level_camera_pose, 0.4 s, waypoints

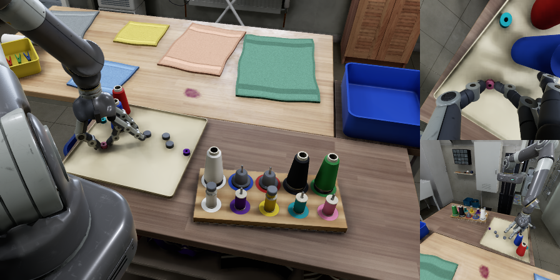R -319 766 820, -1 100 0, 92 1 39, 16, tips 0 -21 176, 30 104 171, 0 18 178, -30 113 167. Base. Camera 1620, 0 68 73, 100 0 0
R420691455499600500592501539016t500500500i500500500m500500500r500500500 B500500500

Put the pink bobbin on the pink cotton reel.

R431676451499600500592501539001t500504499i500499501m500492497
